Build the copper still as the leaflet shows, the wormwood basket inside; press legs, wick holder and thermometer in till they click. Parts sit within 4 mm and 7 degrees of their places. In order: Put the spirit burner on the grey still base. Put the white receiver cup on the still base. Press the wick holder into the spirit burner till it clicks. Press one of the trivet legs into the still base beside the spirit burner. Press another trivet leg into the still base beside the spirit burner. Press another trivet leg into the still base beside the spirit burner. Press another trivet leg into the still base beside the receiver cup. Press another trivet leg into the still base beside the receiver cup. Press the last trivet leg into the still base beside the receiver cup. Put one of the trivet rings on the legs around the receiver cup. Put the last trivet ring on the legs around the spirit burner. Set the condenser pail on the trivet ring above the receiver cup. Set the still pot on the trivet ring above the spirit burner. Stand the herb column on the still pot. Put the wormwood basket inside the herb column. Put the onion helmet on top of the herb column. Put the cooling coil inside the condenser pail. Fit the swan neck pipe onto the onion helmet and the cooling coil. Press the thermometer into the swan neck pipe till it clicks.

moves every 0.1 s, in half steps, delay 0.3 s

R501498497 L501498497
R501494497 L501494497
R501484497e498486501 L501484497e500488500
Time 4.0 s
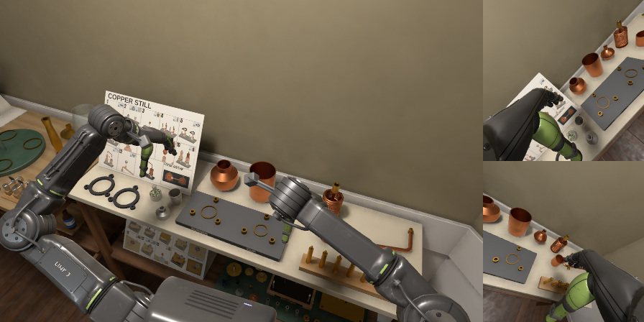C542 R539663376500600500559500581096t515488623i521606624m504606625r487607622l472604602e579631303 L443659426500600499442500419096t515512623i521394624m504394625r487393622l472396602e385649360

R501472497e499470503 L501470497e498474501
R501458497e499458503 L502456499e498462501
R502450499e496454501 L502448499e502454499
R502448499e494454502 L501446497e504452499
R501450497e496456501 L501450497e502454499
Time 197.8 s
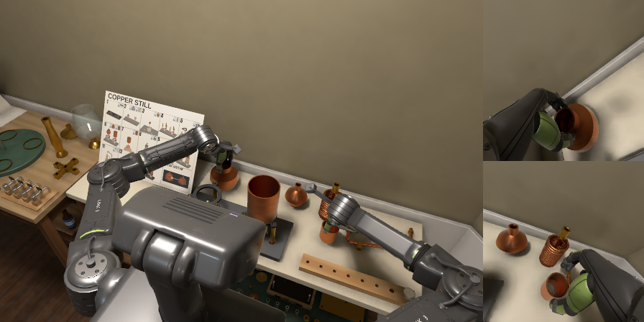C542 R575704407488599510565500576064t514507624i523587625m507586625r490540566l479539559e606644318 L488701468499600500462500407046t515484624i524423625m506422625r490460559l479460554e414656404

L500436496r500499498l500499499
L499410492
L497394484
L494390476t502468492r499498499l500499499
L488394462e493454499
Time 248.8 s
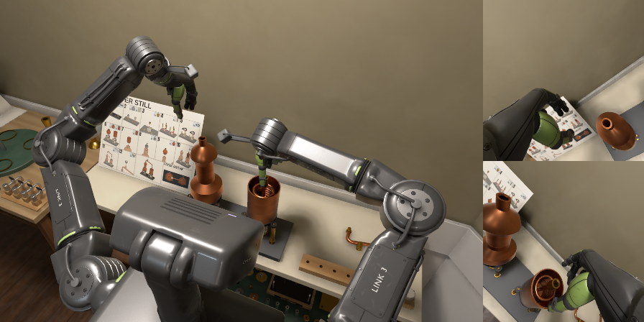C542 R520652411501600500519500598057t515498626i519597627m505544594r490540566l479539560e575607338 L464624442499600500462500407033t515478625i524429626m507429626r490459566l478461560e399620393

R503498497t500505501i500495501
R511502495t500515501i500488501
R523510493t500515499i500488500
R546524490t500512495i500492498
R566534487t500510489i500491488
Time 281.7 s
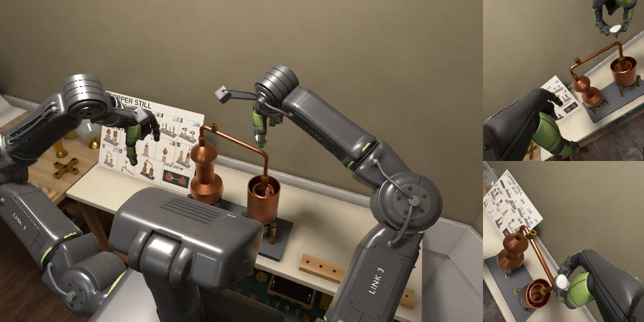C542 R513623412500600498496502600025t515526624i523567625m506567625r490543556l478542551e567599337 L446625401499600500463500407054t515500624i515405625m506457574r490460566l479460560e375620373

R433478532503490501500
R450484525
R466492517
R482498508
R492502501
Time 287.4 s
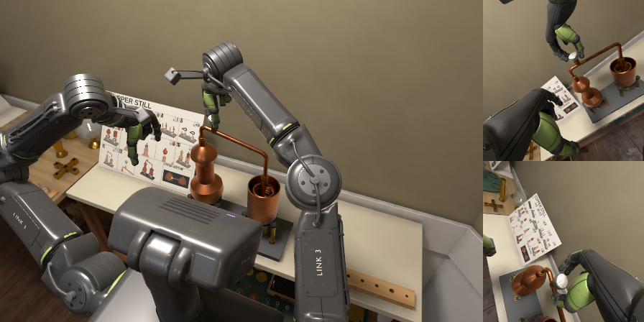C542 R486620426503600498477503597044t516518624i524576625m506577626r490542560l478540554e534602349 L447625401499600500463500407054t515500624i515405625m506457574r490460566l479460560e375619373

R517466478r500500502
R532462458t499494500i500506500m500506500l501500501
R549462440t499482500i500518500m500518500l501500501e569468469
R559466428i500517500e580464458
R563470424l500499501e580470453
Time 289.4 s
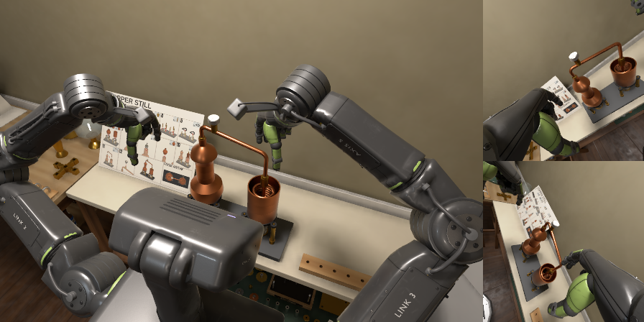C542 R518613385502600498477503597079t514500624i524594625m506594626r490540566l479539559e580596322 L446625401499600500463500407054t515500624i515405625m506457574r490460566l479460560e375620373

hold
hold
hold
hold
hold
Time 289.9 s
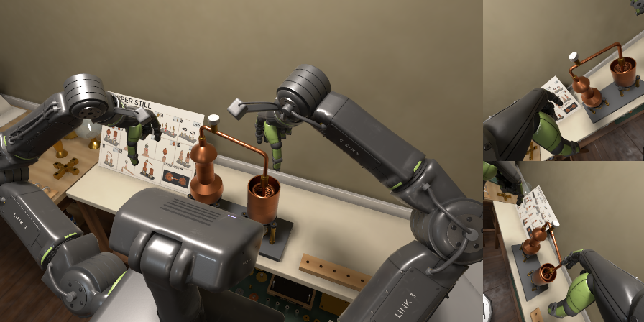C542 R519613385502600498477503597079t514500624i524594625m506594626r490540566l479539559e580596322 L447625401499600500463500407054t515500624i515405625m506457574r490460566l479460560e375620373

hold
hold
hold
hold
hold
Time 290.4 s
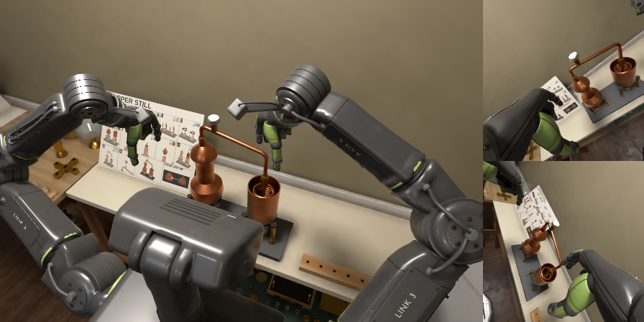C542 R519613385502600498477503597079t514500624i524594625m506594626r490540566l479539559e580596322 L447625401499600500463500407054t515500624i515405625m506457574r490460566l479460560e375620373

done
